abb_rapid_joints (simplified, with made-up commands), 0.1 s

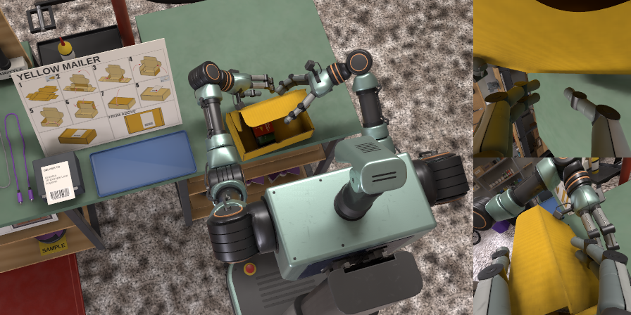R joints 15 0 101 66 -104 45, 470 -32 1012, -5 88 -47, 92 -14 -36, 101, tips 0 -77 145, 12 37 146, -12 45 146. L joints 30 -8 66 43 -95 -92, 561 -6 912, -6 -76 -64, 15 63 -76, 37, tips 0 27 145, 12 -27 146, -12 -27 146. Torso joints 769. Base. Camera -186 351 2583, 31 -12 -94, -27 -96 4
T_ROB_R: MoveAbsJ [14.7,0.2,100.5,65.7,-103.9,45.2], v10, fine, tool0;
T_ROB_R: g_MoveTo 101.0;
T_ROB_R: Set_thumb [0.0,-77.4,145.2];
T_ROB_R: Set_index [11.5,36.7,146.4];
T_ROB_R: Set_middle [-11.5,44.6,145.8];
T_ROB_L: MoveAbsJ [30.1,-7.9,66.3,43.3,-94.9,-91.5], v10, fine, tool0;
T_ROB_L: g_MoveTo 36.7;
T_ROB_L: Set_thumb [0.0,27.2,145.5];
T_ROB_L: Set_index [11.5,-26.6,146.4];
T_ROB_L: Set_middle [-11.5,-26.6,146.2];
Set_torso [768.5];
Set_base [0.0,0.0,0.0];

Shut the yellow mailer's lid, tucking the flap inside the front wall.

T_ROB_R: MoveAbsJ [17.1,0.7,98.5,68.2,-105.3,50.8], v100, fine, tool0;
T_ROB_R: g_MoveTo 100.4;
T_ROB_R: Set_thumb [0.0,-77.3,145.3];
T_ROB_R: Set_index [11.5,36.4,146.3];
T_ROB_R: Set_middle [-11.5,44.1,146.7];
T_ROB_L: MoveAbsJ [30.0,-7.9,66.4,43.4,-94.8,-91.5], v10, fine, tool0;
T_ROB_L: Set_thumb [0.0,27.4,145.5];
T_ROB_L: Set_index [11.5,-26.9,146.5];
T_ROB_L: Set_middle [-11.5,-26.7,146.2];
